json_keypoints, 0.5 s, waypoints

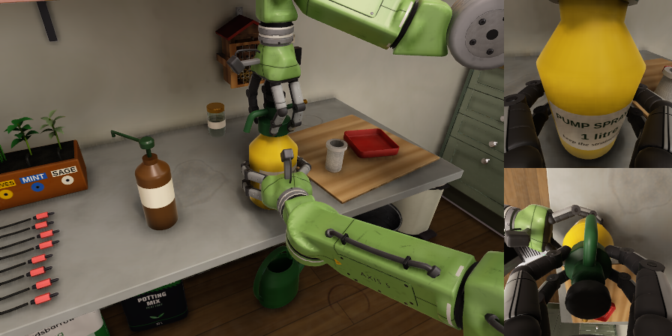R 590 55 190, 0 -1 -100, 97 -23 0, 43, tips 19 -29 145, 18 30 146, -18 33 146, -18 -32 146. L 590 54 73, 83 -52 -20, -53 -85 0, 91, tips 18 55 147, 18 -52 147, -18 -52 147, -18 54 147. Base. Camera 185 495 479, 60 -57 -56, -69 -73 0
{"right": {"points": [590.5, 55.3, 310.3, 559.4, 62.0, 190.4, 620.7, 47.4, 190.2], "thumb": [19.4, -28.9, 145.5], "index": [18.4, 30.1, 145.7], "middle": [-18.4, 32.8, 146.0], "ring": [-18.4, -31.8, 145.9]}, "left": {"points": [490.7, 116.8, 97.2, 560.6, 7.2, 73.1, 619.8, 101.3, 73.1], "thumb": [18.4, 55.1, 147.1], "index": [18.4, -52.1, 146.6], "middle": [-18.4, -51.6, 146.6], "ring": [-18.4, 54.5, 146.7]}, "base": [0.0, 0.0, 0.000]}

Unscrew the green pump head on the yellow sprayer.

{"right": {"points": [590.9, 55.3, 312.0, 568.0, 46.3, 192.1, 612.7, 63.6, 191.9], "thumb": [18.5, 1.0, 132.5], "index": [18.4, -14.7, 123.9], "middle": [-18.4, -15.0, 123.2], "ring": [-18.4, 14.8, 123.3]}, "left": {"points": [491.2, 117.0, 96.6, 564.4, 13.5, 71.1, 616.0, 95.0, 71.2], "thumb": [18.4, 20.3, 144.2], "index": [18.4, 1.9, 133.6], "middle": [-18.4, 2.0, 133.7], "ring": [-18.4, -3.7, 132.5]}, "base": [-0.1, -0.1, 0.000]}
